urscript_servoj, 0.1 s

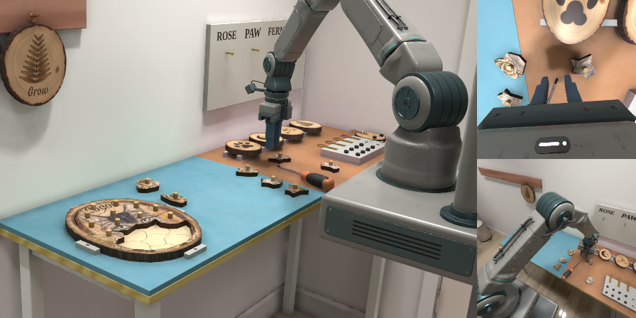R joints 28 49 -1 92 2 40 -34, 553 -268 849, 0 1 -100, 6 -100 -1, 28. Torso joints 544. Base. Camera -277 1208 1331, 51 -80 -30, -83 -55 6
servoj([0.4856, 0.8484, -0.0215, 1.6007, 0.0352, 0.6989, -0.5916])
rq_move(189)
set_torso([0.544])
set_base([0.000, 0.000, 0.0000])

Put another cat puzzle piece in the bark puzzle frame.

servoj([0.5542, 0.9230, -0.0160, 1.4898, 0.0345, 0.7278, -0.6460])
set_base([0.000, 0.000, -0.0003])
